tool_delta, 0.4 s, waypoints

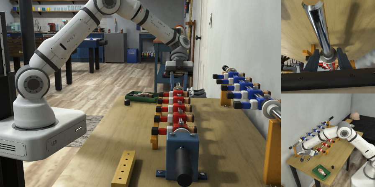R 151 253 1154, -9 72 -69, 99 0 -13, 39. Camera 331, 0 23 97, 100 0 0

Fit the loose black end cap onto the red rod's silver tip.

R476486473500525499500
